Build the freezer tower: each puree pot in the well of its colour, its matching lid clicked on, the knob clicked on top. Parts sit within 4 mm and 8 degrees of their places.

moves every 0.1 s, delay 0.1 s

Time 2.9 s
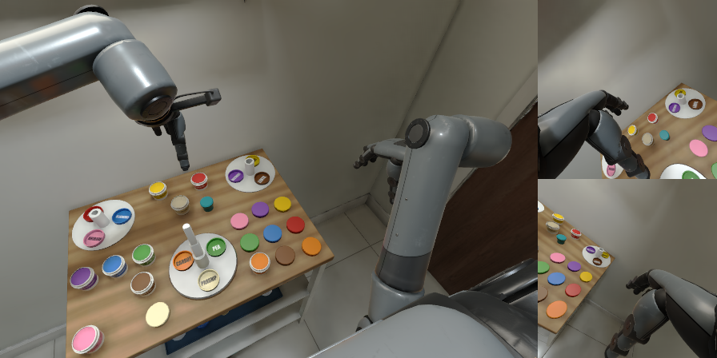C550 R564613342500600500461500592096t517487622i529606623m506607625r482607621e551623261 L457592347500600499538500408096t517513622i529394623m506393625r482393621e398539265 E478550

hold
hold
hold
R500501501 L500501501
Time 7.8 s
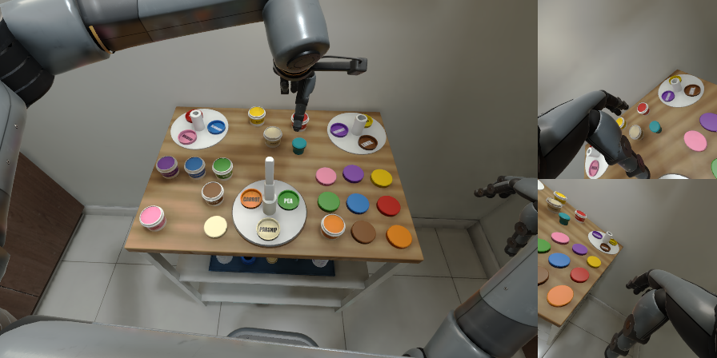C555 R611611301500600500509500600096t517487622i529606623m506607625r482604622e562621236 L519590356499600500491500400096t517513622i529394623m506393625r487460567e429537312 E505555

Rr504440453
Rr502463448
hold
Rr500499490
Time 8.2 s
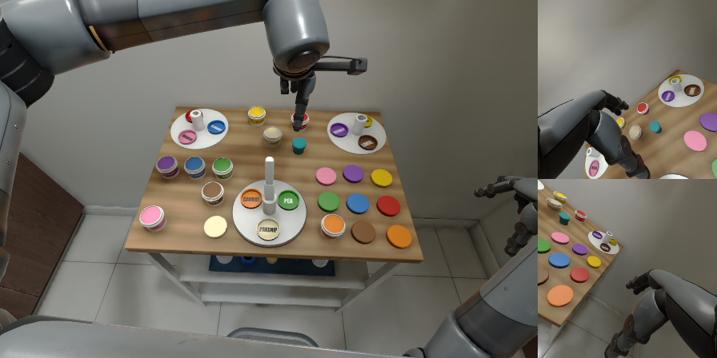C555 R611611301500600500509500600096t517487622i529606623m506607625r487540574e562621236 L519590356499600500491500400096t517513622i529394623m506393625r487460567e429537312 E505555

Rr500500496
Rr500500498
L502500498499499498500
L505502496497498495500
L510503492494497491500
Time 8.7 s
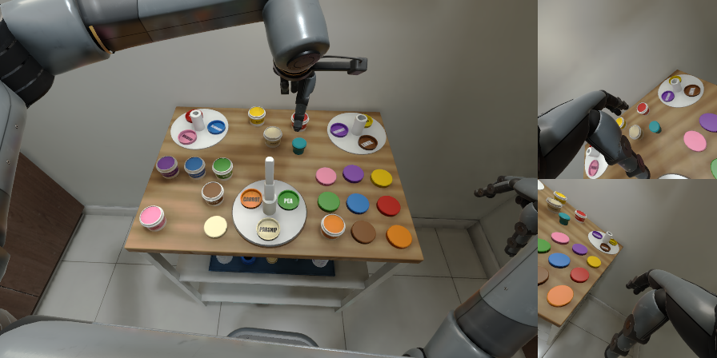C555 R611611301500600500509500600096t517487622i529606623m506607625r487540567e562621236 L519590356501600499491499400096t517513622i529394623m506393625r487460567e429537312 E505555

L514503489491496487500e496505499
L518502486489494483500e496505499
L522500484486491479500e495510499
L526497481482489475500e495514499
